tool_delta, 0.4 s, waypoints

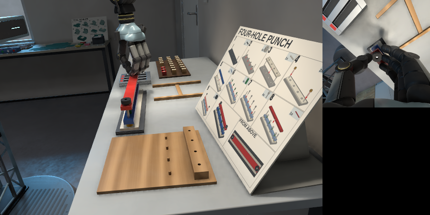R -132 244 960, 1 100 0, 79 0 -61, 24, tips 0 -23 175, 30 20 177, 0 25 178, -30 21 176. Base. Camera 360, -3 40 91, 100 8 0

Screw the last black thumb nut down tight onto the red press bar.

R500499500500500540484t500519491i500490497m500482494r500490497 B500500500
